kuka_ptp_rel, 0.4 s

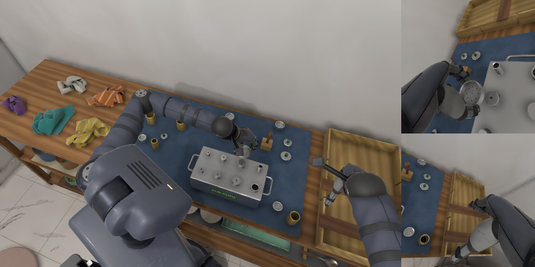R joints -14 127 26 113 101 -54 43, 509 -308 360, 0 0 -100, 100 0 0, 96, tips 15 -12 123, 21 106 124, 4 106 125, -13 107 122, -28 104 102. L joints 88 30 -89 106 59 -67 55, 547 17 183, 0 0 -100, -89 45 -1, 49, tips 15 -15 124, 24 -79 125, 6 -79 125, -10 -42 57, -22 -41 51. Torso joints 706. Base. Camera 33 -200 1029, 44 39 -81, 65 -76 -1

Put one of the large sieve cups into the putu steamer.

R: PTP_REL {A1 0.01, A2 0.04, A3 0.01, A4 0.06, A5 -0.03, A6 0.01, A7 0.08}
L: PTP_REL {A1 -0.40, A2 -0.82, A3 -1.63, A4 3.72, A5 -2.84, A6 -1.06, A7 5.09}
L: GRIP(34.3)
